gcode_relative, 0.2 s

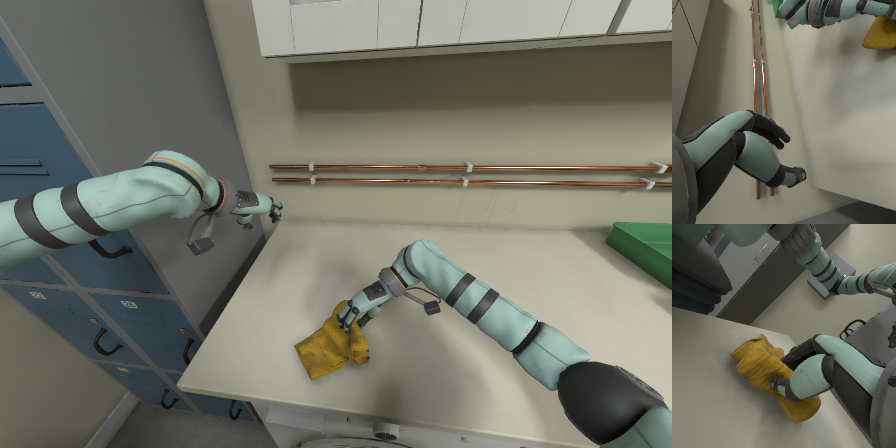R 444 79 32, -22 31 -93, -52 77 38, 8, tips 12 32 103, 18 51 105, 4 53 106. L 524 297 225, 47 34 -81, -67 74 -8, 39, tips 12 -13 105, 18 -65 105, 3 -65 106. Base. Head 15 24. Camera 167 25 481, 81 23 -54, 25 -97 -4

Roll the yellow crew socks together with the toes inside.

T1 G91 G1 X0.6 Y-0.8 Z1.3 A-1.3 B-0.8 C0.0 S0.0
T2 G91 G1 X0.0 Y0.0 Z0.0 A0.0 B0.0 C0.0 S39.1
